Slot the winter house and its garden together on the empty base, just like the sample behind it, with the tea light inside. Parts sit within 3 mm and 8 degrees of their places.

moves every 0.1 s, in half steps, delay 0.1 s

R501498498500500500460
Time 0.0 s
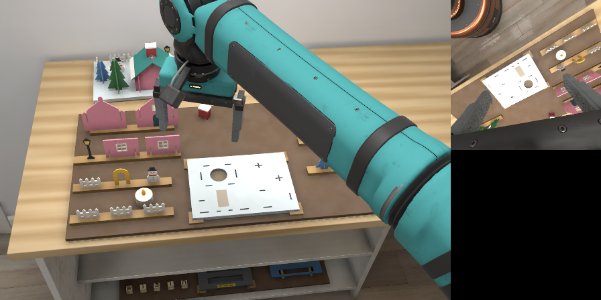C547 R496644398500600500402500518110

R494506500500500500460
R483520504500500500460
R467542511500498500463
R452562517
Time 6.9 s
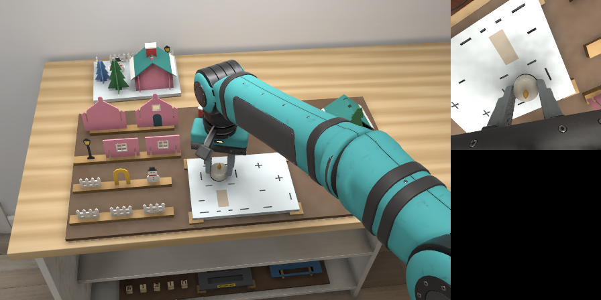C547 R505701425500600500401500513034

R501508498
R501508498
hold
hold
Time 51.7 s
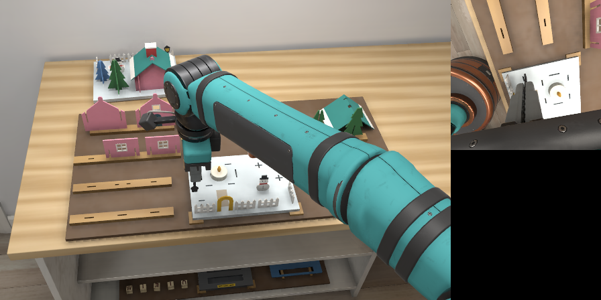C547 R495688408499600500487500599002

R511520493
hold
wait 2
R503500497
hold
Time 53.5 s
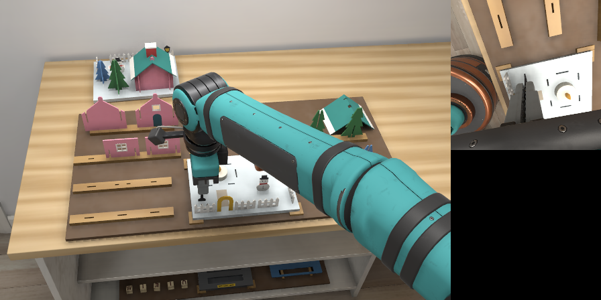C547 R497694408500600500487500599020

R511452499
R530438507
R556436514
R587450524
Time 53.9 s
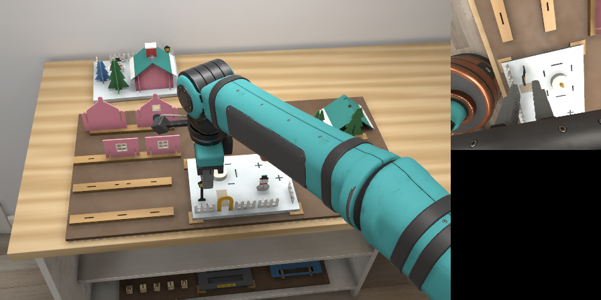C547 R501685409500600500487500599020

R608466531
R621486534
R624496537
R625500535
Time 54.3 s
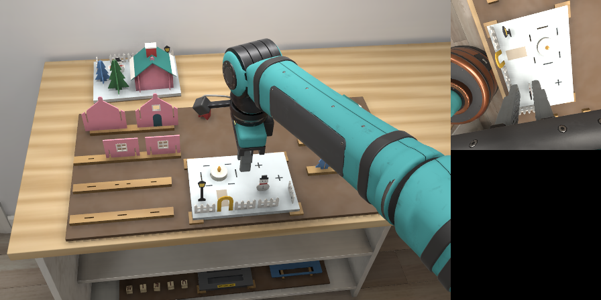C547 R522681415499600500487500599020

R625502535
R625502535
R625504535
R625502535
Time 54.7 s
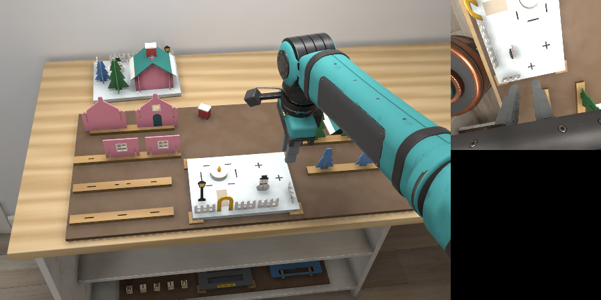C547 R545682422499600500487500599020

R625502535
R625502535
R625506535
R621516534
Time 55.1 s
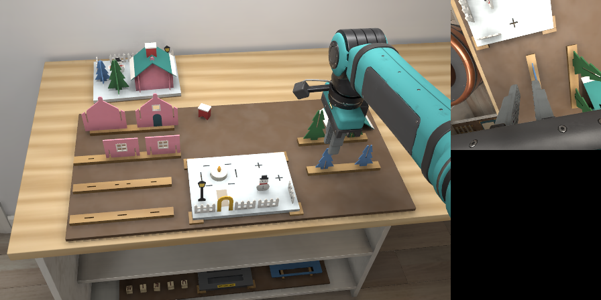C547 R568682429499600500487500599020

R612528532
R586548526
R558560518
R528558508
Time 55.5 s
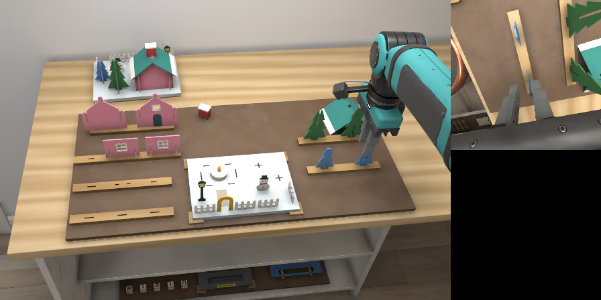C547 R584690435499600500487500599020

R512546502
R503524497
R501508498
hold
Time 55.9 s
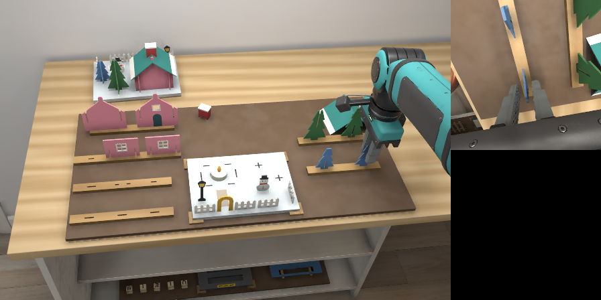C547 R586696435500600500487500599020

hold
hold
hold
R498500499
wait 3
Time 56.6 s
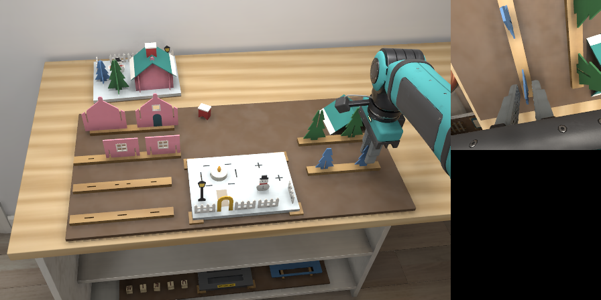C547 R586697435500600500487500599020

R500496497500500500480
hold
hold
hold
R501496498
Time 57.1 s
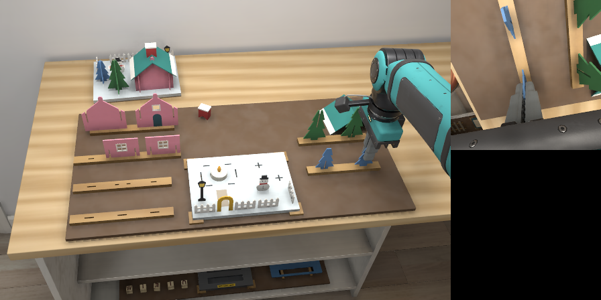C547 R586697435500600500487500599002

R501486498
R501470498
R498446499
R494426498
R480420493
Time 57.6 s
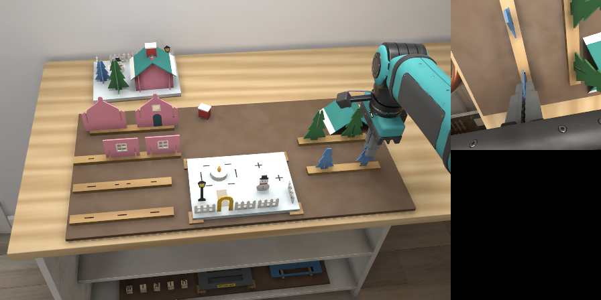C547 R586690435500600500487500599002

R459426489
R433442483
R409456478
R394476473
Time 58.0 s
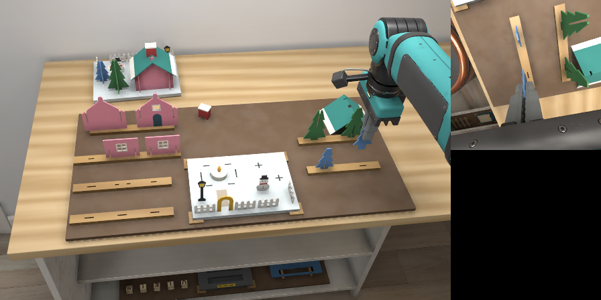C547 R577678433500600500487500599002

R387490472
R386502474
R389510474
R393526475
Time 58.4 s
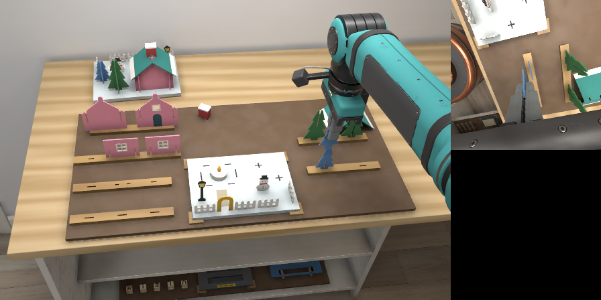C547 R556676428500600500487500599002

R404540477
R426558482
R452568488
R477564493
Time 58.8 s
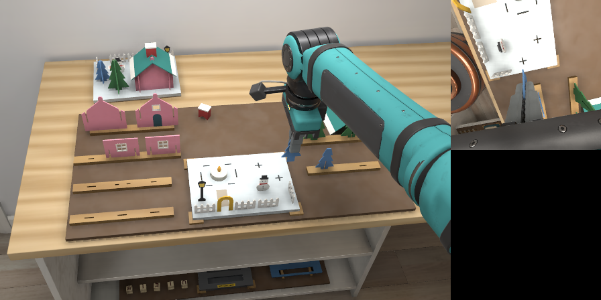C547 R540684425500600500487500599002

R493546496
R500524497
hold
hold
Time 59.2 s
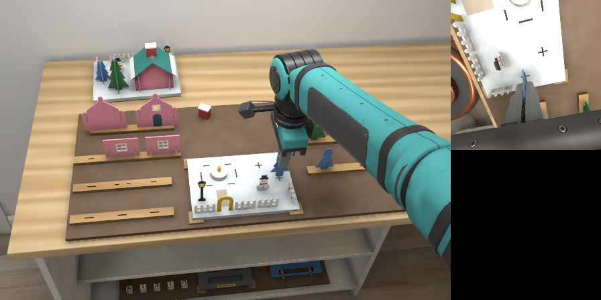C547 R538693424500600500487500599002

hold
hold
hold
R503496497
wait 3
R501500498
hold
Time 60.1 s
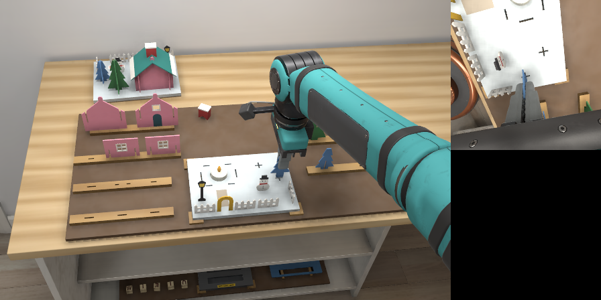C547 R538693424500600500487500599002

R503504497
R503506497
R501508498
R501508498
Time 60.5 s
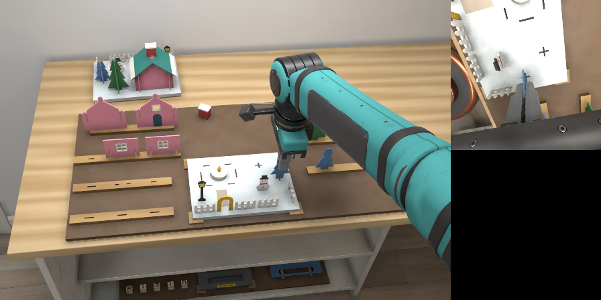C547 R538694424500600500487500599002

R501510498
R501508498
hold
hold
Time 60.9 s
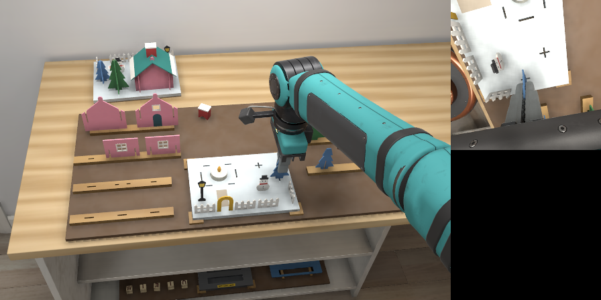C547 R538696424500600500487500599002

R501498498500500500518
R503494497
R504474498
R508450499
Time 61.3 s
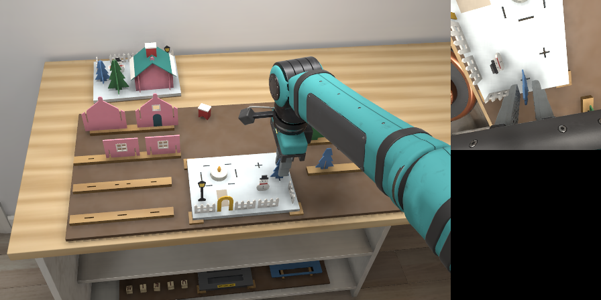C547 R538696424500600500487500599020

R523432504
R545430509
R575446519
R596472526
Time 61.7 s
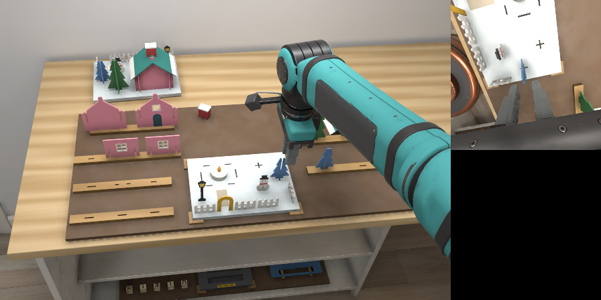C547 R543684425500600500487500599020

R606504530
R600528527
R580552521
R552566513
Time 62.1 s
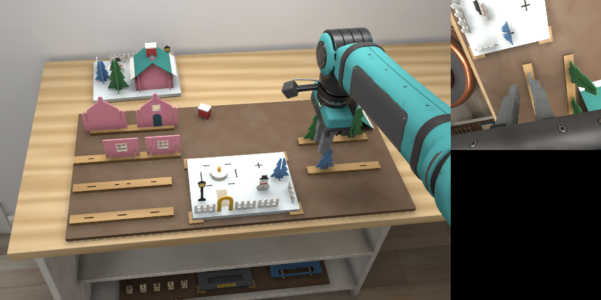C547 R561686431499600500487500599020

R526562506
R510548501
R503526497
hold
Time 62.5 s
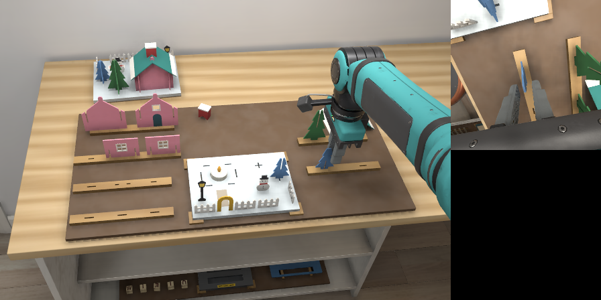C547 R566696433499600500487500599020

hold
hold
R500498500500502500480
hold
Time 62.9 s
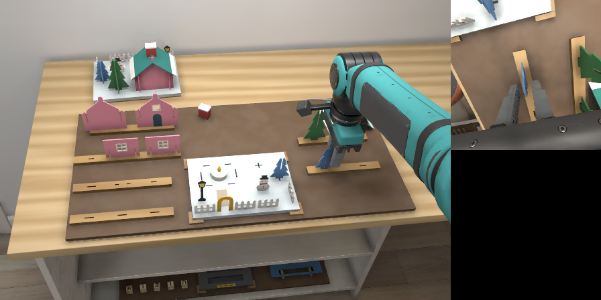C547 R566697432500600500487500599020

hold
hold
R501494498
R501482498
R498464496501496498500
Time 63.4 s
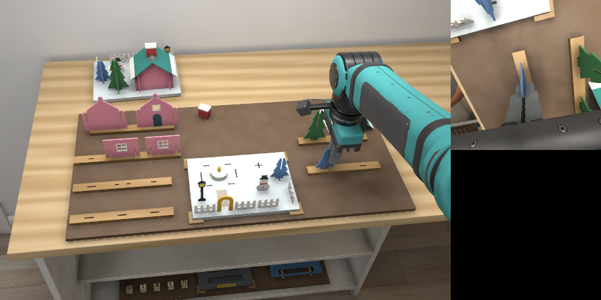C547 R566697433500600500487500599002

R484444494503484500500
R468430491502466501500
R455434491500444500500
R450446491500424500500
